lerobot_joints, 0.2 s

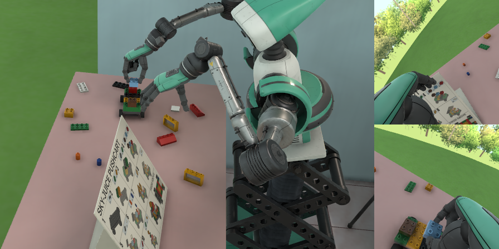R joints 118 68 -103 117 73 -52 56, 559 -187 126, -1 24 -97, 100 8 1, 15, tips 16 25 124, 15 67 125, 7 45 63, -10 42 56, -22 42 51. L joints 119 81 -59 130 92 -98 48, 416 269 322, 0 0 -100, -100 0 0, 96, tips 15 12 123, 21 -106 124, 4 -106 125, -12 -107 122, -28 -104 102. Torso joints 140. Base. Camera 349 1709 1251, 0 -82 -57, -100 -6 8
{"right_j1.pos": 118.3, "right_j2.pos": 68.4, "right_j3.pos": -103.4, "right_j4.pos": 117.3, "right_j5.pos": 72.7, "right_j6.pos": -51.7, "right_j7.pos": 55.9, "right_grip.pos": 16, "right_thumb_x.pos": 15.8, "right_thumb_y.pos": 25.2, "right_thumb_z.pos": 124.4, "right_index_x.pos": 15.3, "right_index_y.pos": 66.5, "right_index_z.pos": 125.3, "right_middle_x.pos": 6.8, "right_middle_y.pos": 44.6, "right_middle_z.pos": 62.6, "right_ring_x.pos": -9.9, "right_ring_y.pos": 42.3, "right_ring_z.pos": 56.1, "right_little_x.pos": -21.9, "right_little_y.pos": 41.8, "right_little_z.pos": 50.9, "left_j1.pos": 118.9, "left_j2.pos": 81.4, "left_j3.pos": -59.1, "left_j4.pos": 130.3, "left_j5.pos": 92.4, "left_j6.pos": -98.0, "left_j7.pos": 48.1, "left_grip.pos": 100, "left_thumb_x.pos": 15.1, "left_thumb_y.pos": 12.0, "left_thumb_z.pos": 123.1, "left_index_x.pos": 21.1, "left_index_y.pos": -105.7, "left_index_z.pos": 124.2, "left_middle_x.pos": 4.0, "left_middle_y.pos": -106.2, "left_middle_z.pos": 125.3, "left_ring_x.pos": -12.5, "left_ring_y.pos": -106.9, "left_ring_z.pos": 121.5, "left_little_x.pos": -28.1, "left_little_y.pos": -104.4, "left_little_z.pos": 102.2, "t1.pos": 140.4, "forward.pos": 0.0, "left.pos": 0.0, "turn_left.pos": 0.0}

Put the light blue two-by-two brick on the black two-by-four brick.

{"right_j1.pos": 117.4, "right_j2.pos": 66.6, "right_j3.pos": -103.6, "right_j4.pos": 116.4, "right_j5.pos": 71.8, "right_j6.pos": -51.3, "right_j7.pos": 56.6, "right_grip.pos": 0, "right_thumb_x.pos": 17.0, "right_thumb_y.pos": 39.1, "right_thumb_z.pos": 121.3, "right_index_x.pos": 17.0, "right_index_y.pos": 53.7, "right_index_z.pos": 122.4, "right_middle_x.pos": 6.8, "right_middle_y.pos": 44.6, "right_middle_z.pos": 62.5, "right_ring_x.pos": -10.0, "right_ring_y.pos": 42.4, "right_ring_z.pos": 55.9, "right_little_x.pos": -21.6, "right_little_y.pos": 41.8, "right_little_z.pos": 50.8, "left_j1.pos": 118.9, "left_j2.pos": 81.5, "left_j3.pos": -59.2, "left_j4.pos": 130.3, "left_j5.pos": 92.4, "left_j6.pos": -98.0, "left_j7.pos": 48.1, "left_grip.pos": 100, "left_thumb_x.pos": 15.1, "left_thumb_y.pos": 12.0, "left_thumb_z.pos": 123.1, "left_index_x.pos": 21.1, "left_index_y.pos": -105.7, "left_index_z.pos": 124.2, "left_middle_x.pos": 4.0, "left_middle_y.pos": -106.2, "left_middle_z.pos": 125.3, "left_ring_x.pos": -12.5, "left_ring_y.pos": -106.9, "left_ring_z.pos": 121.5, "left_little_x.pos": -28.1, "left_little_y.pos": -104.4, "left_little_z.pos": 102.2, "t1.pos": 140.4, "forward.pos": 0.0, "left.pos": 0.0, "turn_left.pos": 0.0}
